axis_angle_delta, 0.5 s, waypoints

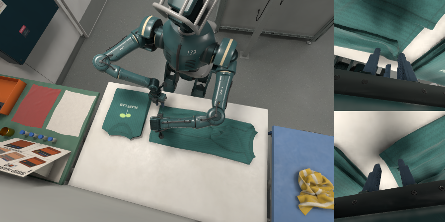R 309 -64 859, 15 16 -98, -1 99 16, 36. L 403 5 890, -42 -10 -90, 31 -95 -5, 38. Base. Camera 657 221 1886, -30 -20 -93, -43 90 -6

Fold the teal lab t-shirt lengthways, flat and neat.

right position: 0.0 0.0 -0.8; rotation: -0.08 -0.15 0.99 11.2
left position: -1.4 -2.7 -1.3; rotation: -0.41 0.23 -0.88 7.3
base: 0.0 0.0 0.0
